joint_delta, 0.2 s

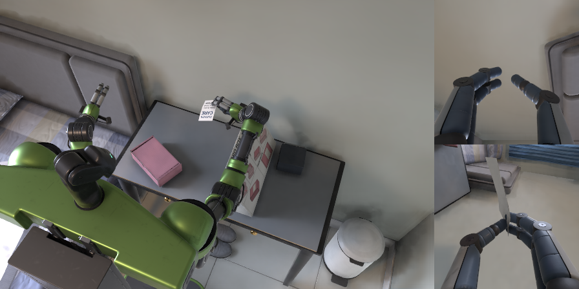R joints 0 39 74 36 -89 -75, 752 -20 364, 25 95 -17, -20 22 95, 0, tips 0 -6 144, 12 6 146, -12 5 145. L joints 25 -2 139 0 -74 -31, 569 394 455, 99 9 14, 8 47 -88, 16, tips 0 16 145, 12 -17 147, -12 -16 147. Torso joints 647. Base. Camera -214 -413 1633, 51 20 -84, 38 -92 1

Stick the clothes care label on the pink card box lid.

R457429582443535577500t500521488i500482491m500480488 L499489511501454325498t500499500i500501500m500501500 B500500500
